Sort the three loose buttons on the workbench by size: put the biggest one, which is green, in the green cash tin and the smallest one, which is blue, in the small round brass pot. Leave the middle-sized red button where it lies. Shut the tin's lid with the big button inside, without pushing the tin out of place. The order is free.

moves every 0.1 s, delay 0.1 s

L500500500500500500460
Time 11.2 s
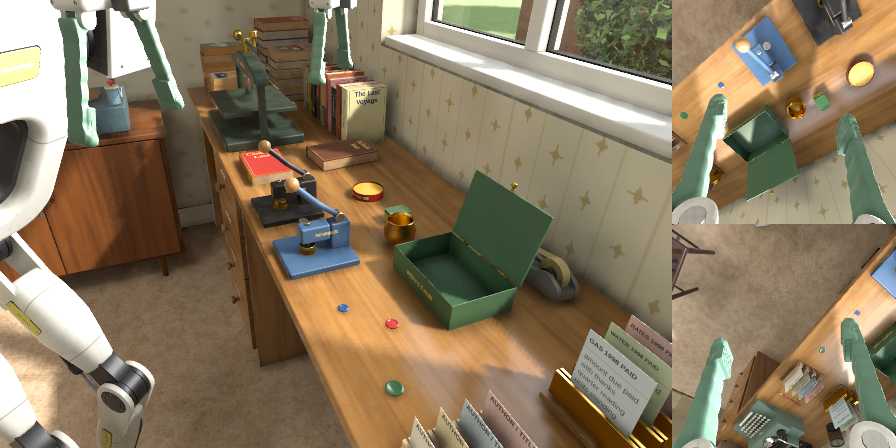C531 R438553386500600500539500592124e388468332 L495565495500600500539500592124e435474537

L501502501499500500460
L502504502496500500460
L504509506492499499500
L507514511489499499460
L509518513486499499460
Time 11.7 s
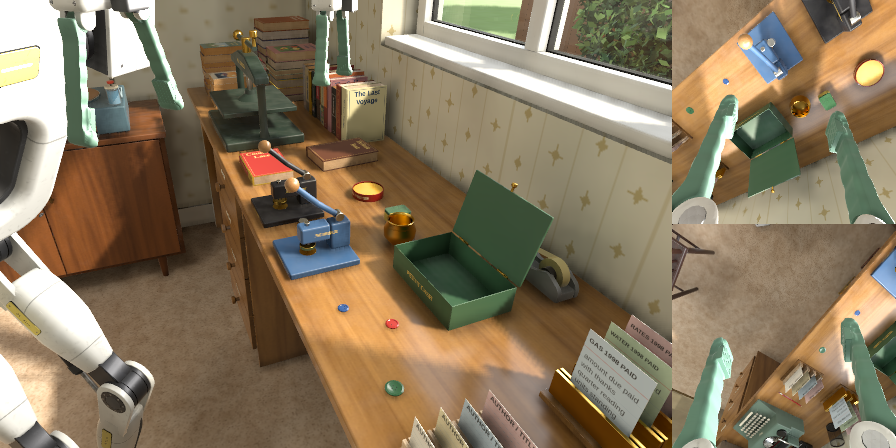C531 R438553386500600500539500592124e388468332 L496568496501600492538507592095e435478542

L510520511483499498460
L510523508482499497470
L511524506482499496500
L512526502483499496500
L513529498483499495500
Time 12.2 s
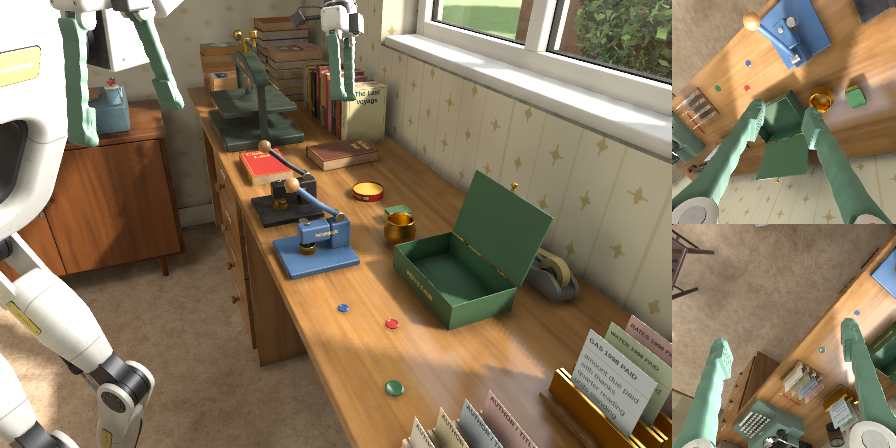C531 R438553387500600500539500592124e388468332 L502580501506592461538534586044e431501564

L513530492484499495500
L513529486487500495500
L512527483490500494500
L509522483493500495500e502542504
L507515485495500496500e501531500
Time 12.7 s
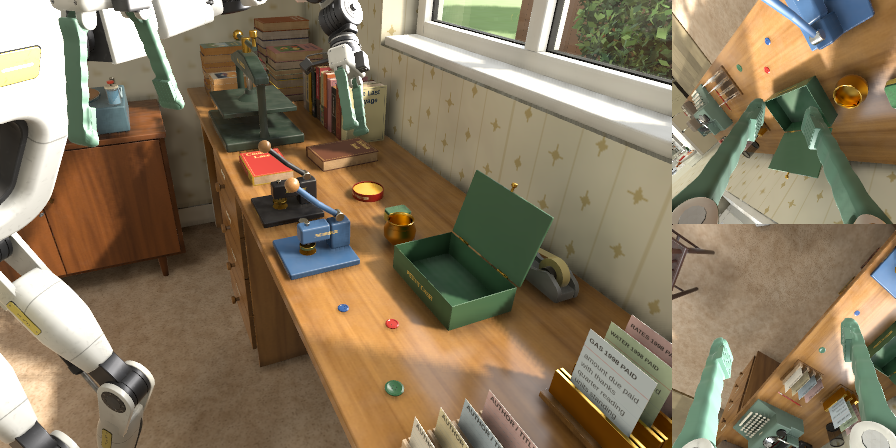C531 R438553387500600500539500592124e388468332 L508596495514578439542551575044e430533574

Re500500500 L505512487497500497500e504529498
L505512485498501497500e505519497
L506513483498501497500e503512496
L507518476497501496500e508525494
L508522467498502495500e513539488
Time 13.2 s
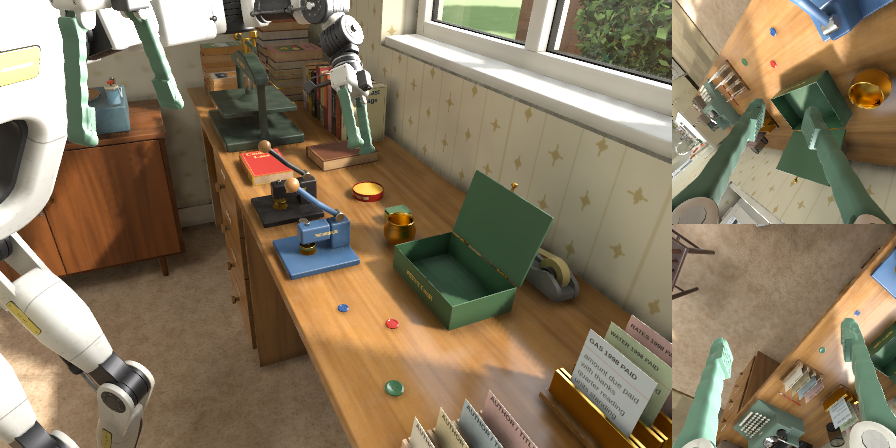C531 R438553387500600500539500592124e388468332 L511603487518574435546553572044e432545573

L509526460500502494500e517545482
L510524455501502493500
L507524453503503494500
L506522452504504494500
L506520452505504495500
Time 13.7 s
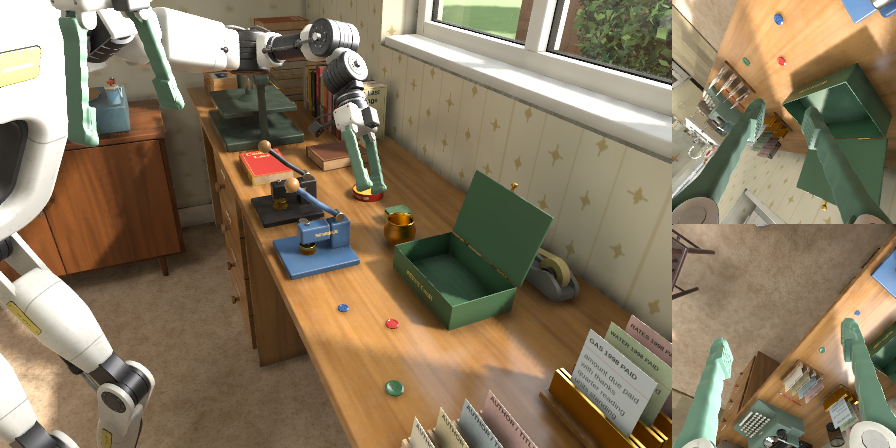C531 R438553387500600500539500592124e388468332 L516616464522572435555546570044e442568562

L505519452506504495500
L505518452506504495500
L504517451507504495500
L504516451508504495500e527505457
L504516451508505496500e527499456
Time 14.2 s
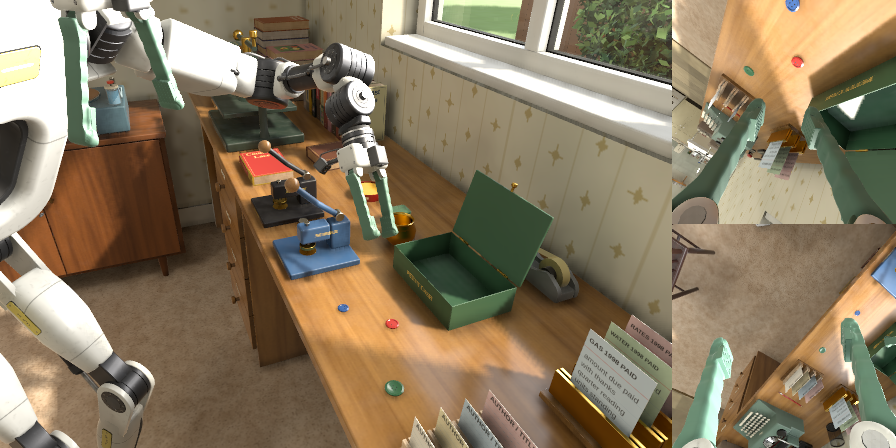C531 R438553387500600500539500592124e388468332 L519626437523578441565533569044e457582540

L504515451508505496500e525501451
L502515450509505496500e524495449
L502514450510505496500e523490447
L503513451510505496500
L502514450510505496500
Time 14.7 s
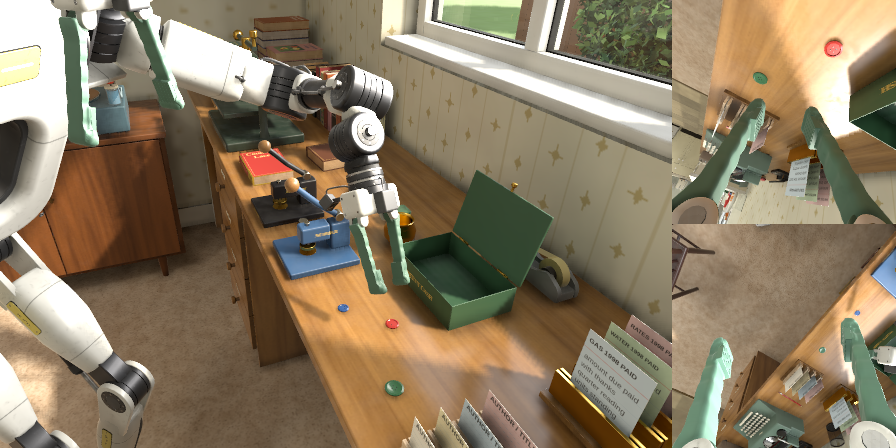C531 R438553387500600500539500592124e388468332 L521635410523585453573516566044e471579513

L502512450510506496500
L502516453510506497500
L502523458509505497500
L501531469506503498500
L500537485
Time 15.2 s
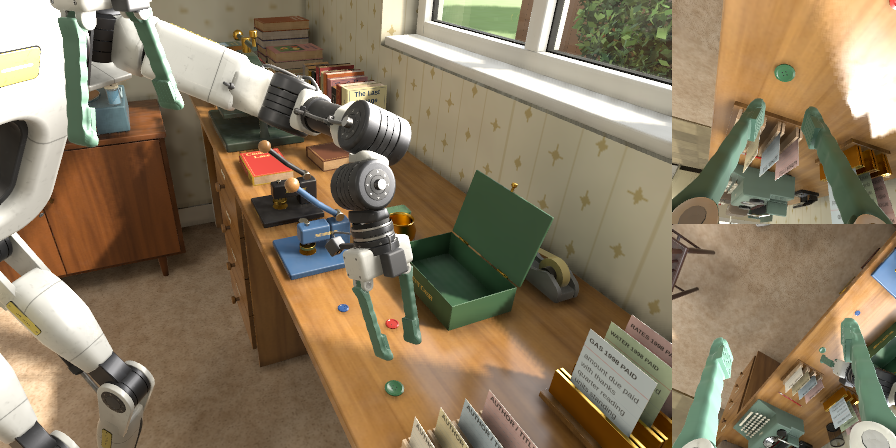C531 R438553386500600500539500592124e388468332 L523645385523591466581501559044e475576479

L500536498
L500527502
L499515501
L499506500500500499500
hold
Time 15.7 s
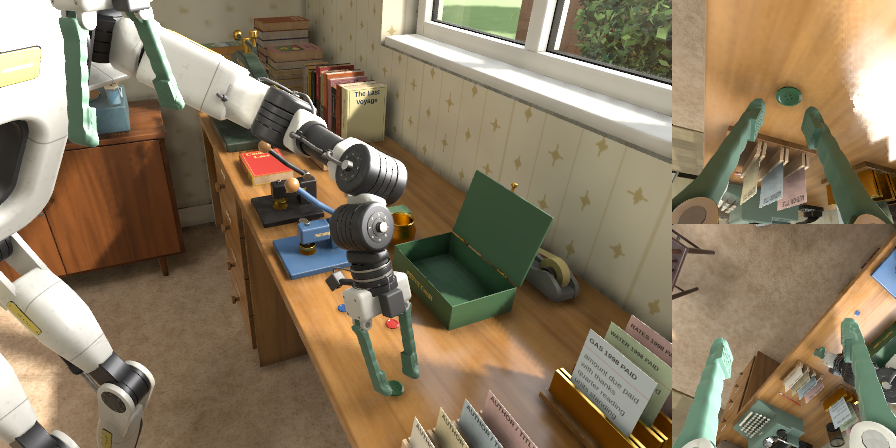C531 R438553387500600500539500592124e388468332 L523658383524591467581500559044e472581474

hold
hold
L500501500
L500503501
L499505502
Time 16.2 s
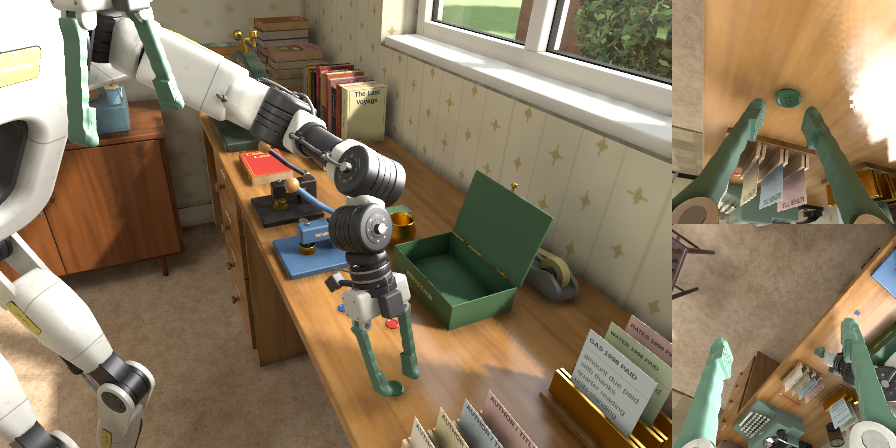C531 R438553387500600500539500592124e388468332 L523659383524591467581500559044e472582474

L499505503
L500505502
L502505500
L502505498500500501500
L502504497
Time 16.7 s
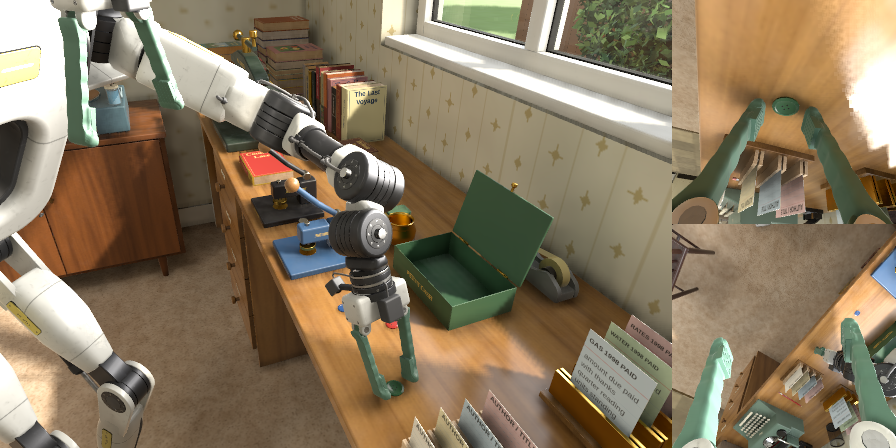C531 R438553387500600500539500592124e388468332 L523662383524591467581500559044e472583475

L503503496
L503504497
L503505497
L500500500
hold
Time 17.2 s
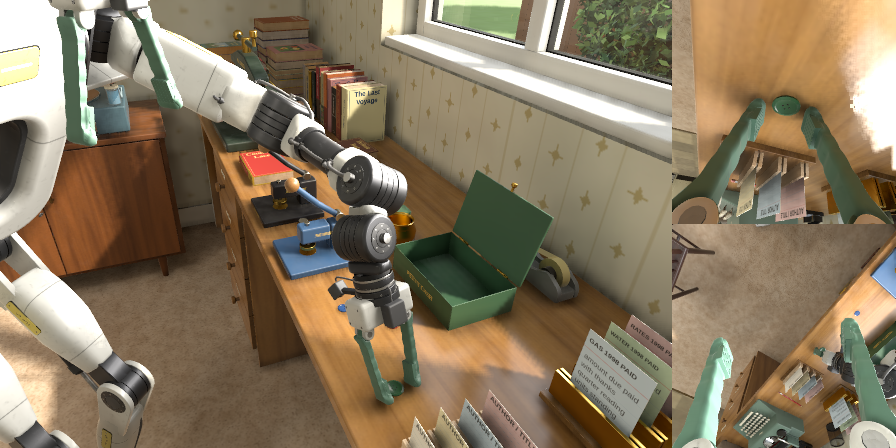C531 R438553387500600500539500592124e388468332 L524663382524592468581500559044e471582472

hold
L500501500
hold
hold
L500502500
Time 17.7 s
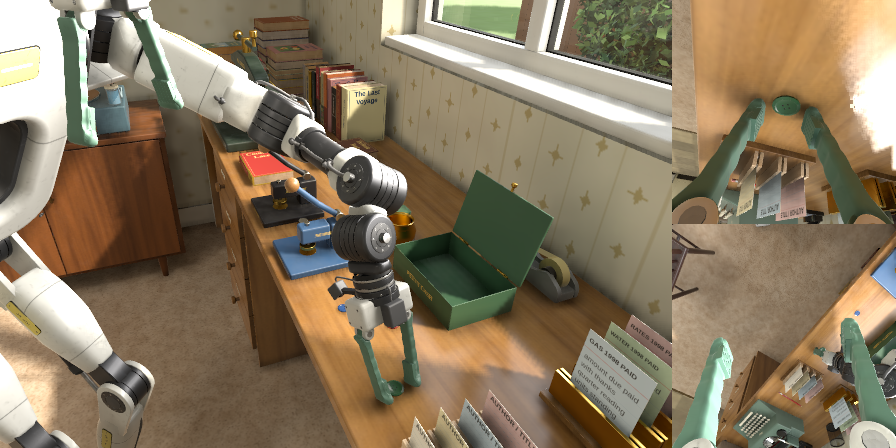C531 R438553387500600500539500592124e388468332 L524663382524591467581500559044e471583472

L500502500500500500481
hold
hold
L500502500
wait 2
L500501500499500500496
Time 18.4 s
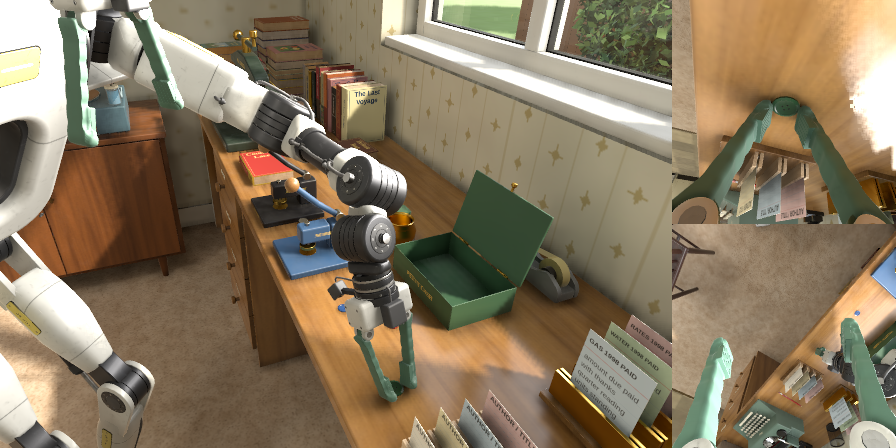C531 R438553387500600500539500592124e388468332 L524663382524591467581500559027e471583472

L500497500
L500492500
L501484500
L500481500
L500487500
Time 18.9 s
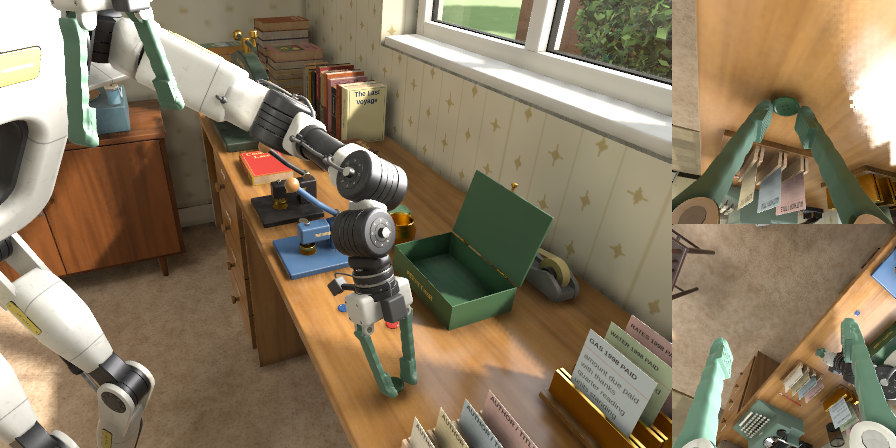C531 R438553386500600500539500592124e388468332 L524659383524591466581501559027e472582474

hold
hold
hold
hold
L499492500
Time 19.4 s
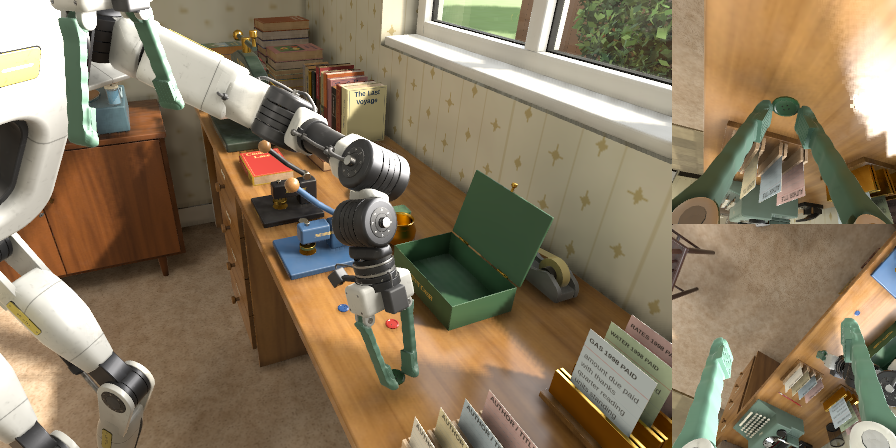C531 R438553386500600500539500592124e388468332 L524656383524591467581501559027e473581474

L500482502
L503471508501499500500
L508466516
L514470529
L520480539
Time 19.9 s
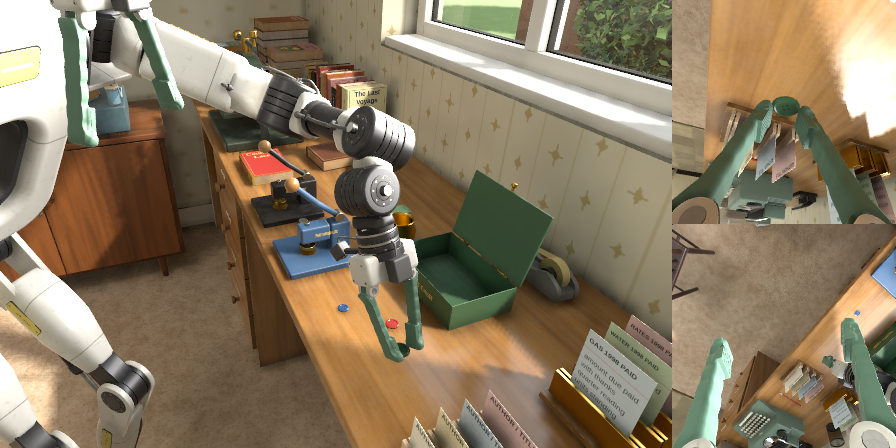C531 R438553386500600500539500592124e388468332 L526643388525591467580500559027e475576477

L524489545
L525494547
L525496547
L525496547e502491530
L525496547500499500500e502488528
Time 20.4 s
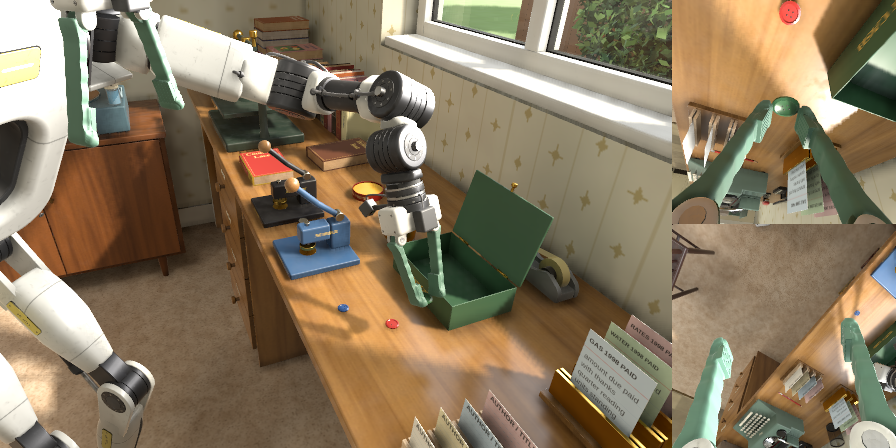C531 R438553386500600500539500592124e388468332 L539638413524591467580500559027e477572493

L525496547e500490525
L525496547
L525499546
L524508543
L520520538501499499500
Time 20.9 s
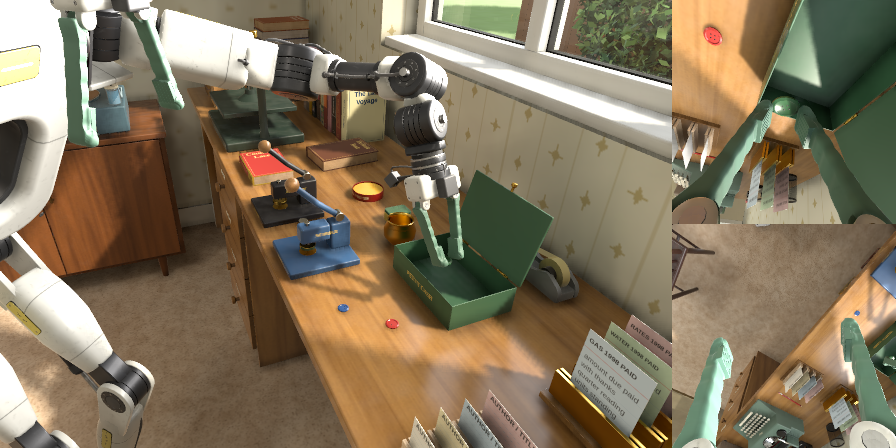C531 R438553387500600500539500592124e388468332 L552637438524591467580501560027e477567507

L512534524
L505543509
L501540501
L500532499
L500523499
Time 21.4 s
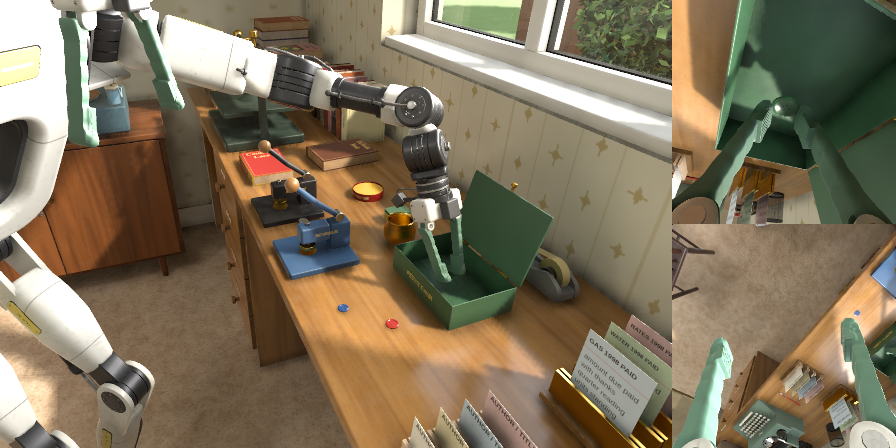C531 R438553386500600500539500592124e388468332 L557656447525592468580500561027e475572507

L500516499500500500515
L499509500
L500503500
hold
hold
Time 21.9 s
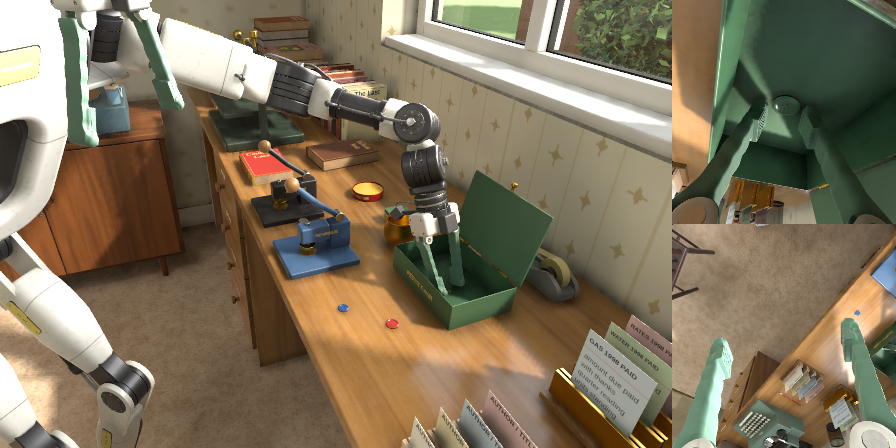C531 R438553386500600500539500592124e388468332 L557662447524592468580500560042e474575505

hold
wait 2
L501492500
L501482501
L501469501505501497500
L501460502510501495507
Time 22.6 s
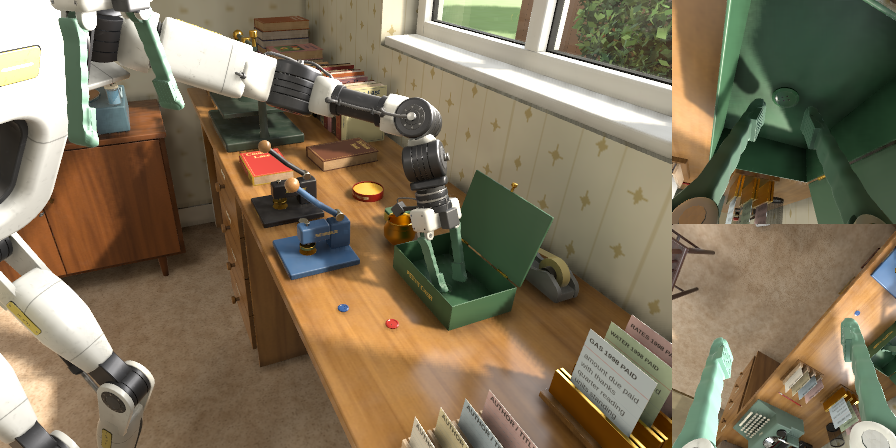C531 R438553386500600500539500592124e388468332 L557658447525591468580499561042e475574506

L504454503513502493500
L508453506515502492500
L514451509515502492500
L518451511515502493500e510465484
L520451513515502493500
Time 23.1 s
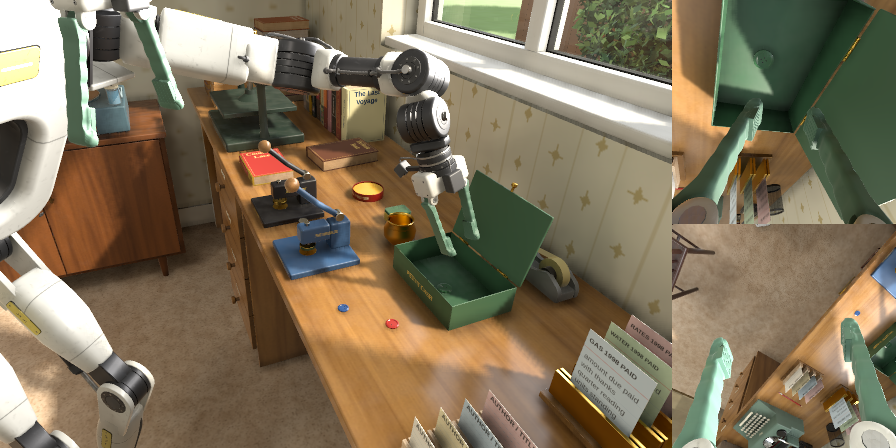C531 R438553386500600500539500592124e388468332 L561633450537592489580475555049e478562506

L521451513515502492500
L523455514515502492500
L525461513515502492500
L524477512515502492500
L521494510513502493500
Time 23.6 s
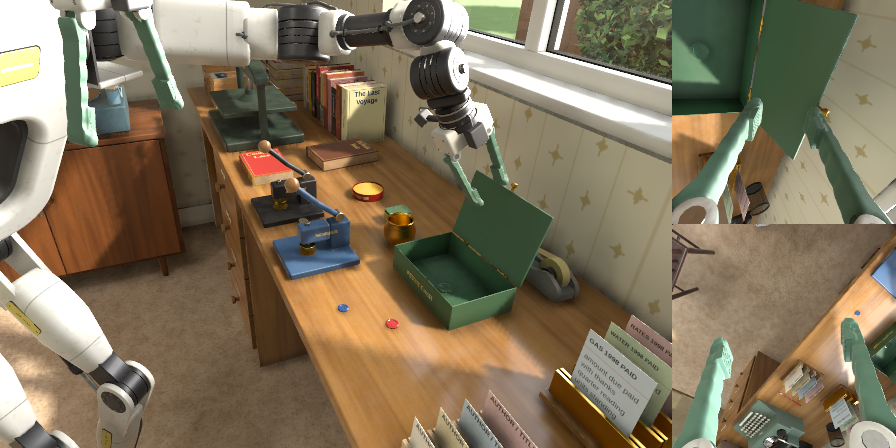C531 R438553386500600500539500592124e388468332 L573608457549586511577451541049e482546496

L516504508510501495500
L510507505506500496500
L504505502503500497500
hold
L500500500
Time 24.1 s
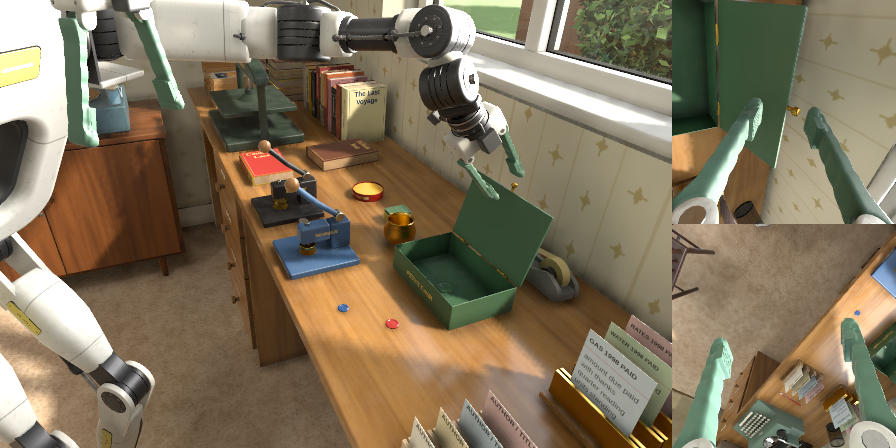C531 R438553386500600500539500592124e388468332 L580608461556579524573439531049e482545491

hold
hold
hold
L506505502
L511510503501501501500
L511512504
